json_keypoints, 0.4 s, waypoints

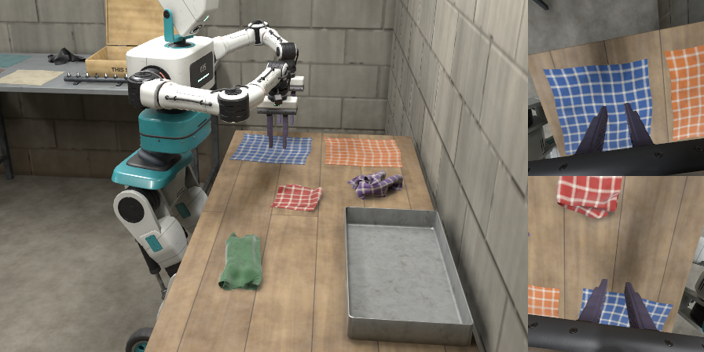R 402 20 99, 0 8 -100, -99 -15 -1, 35. L 367 262 99, 1 -6 -100, 99 15 0, 34. Base. Camera 914 -1910 876, -25 88 -41, 96 28 0
{"right": {"points": [402.0, 10.8, 219.0, 428.6, 23.8, 99.6, 374.5, 15.7, 99.2]}, "left": {"points": [365.5, 268.4, 219.0, 393.6, 265.6, 99.3, 340.3, 257.6, 99.1]}, "base": [0.0, 0.0, 0.000]}

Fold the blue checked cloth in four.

{"right": {"points": [351.7, 64.1, 201.5, 377.6, 78.3, 82.0, 323.5, 71.0, 81.9]}, "left": {"points": [318.0, 328.4, 202.2, 344.4, 331.1, 82.1, 291.1, 324.0, 82.3]}, "base": [0.0, 0.1, 0.000]}
